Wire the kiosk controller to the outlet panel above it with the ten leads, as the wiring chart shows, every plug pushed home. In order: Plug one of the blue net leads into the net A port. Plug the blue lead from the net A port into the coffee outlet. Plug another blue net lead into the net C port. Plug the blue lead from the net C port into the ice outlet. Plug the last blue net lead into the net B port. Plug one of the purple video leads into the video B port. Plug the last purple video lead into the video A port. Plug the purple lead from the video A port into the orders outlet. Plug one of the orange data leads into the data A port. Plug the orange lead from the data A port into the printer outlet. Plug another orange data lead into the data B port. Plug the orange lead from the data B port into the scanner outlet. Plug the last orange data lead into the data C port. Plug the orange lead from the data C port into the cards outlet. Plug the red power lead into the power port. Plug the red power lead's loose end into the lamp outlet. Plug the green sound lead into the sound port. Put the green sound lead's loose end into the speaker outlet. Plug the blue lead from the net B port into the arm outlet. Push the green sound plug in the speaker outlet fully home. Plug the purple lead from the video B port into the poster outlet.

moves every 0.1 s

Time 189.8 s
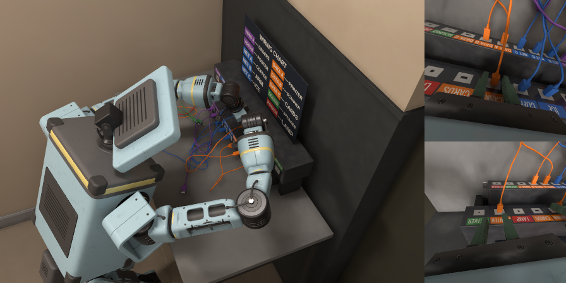C547 R551789509528594521439500579030e533749420 L536807563530594513461500592030e444763565

hold
R500500499 L500499499
R501500491 L497489498
R502500481 L491480497
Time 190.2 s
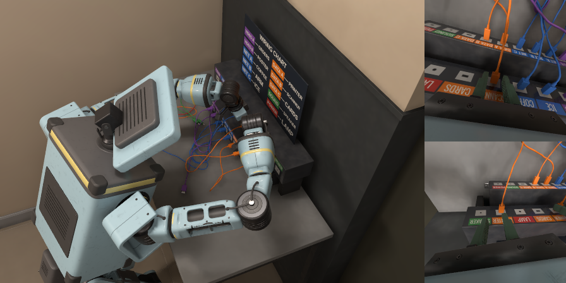C547 R551789506528594521439500579030e533749419 L536804562530594513461500592030e443762565

R502500472 L476480494500498500500e483488521
R502500468 L462486493500495500500e474491531
R502499472 L453496501500488500500e469497534
R502499480 L450504512499480500500e468501532
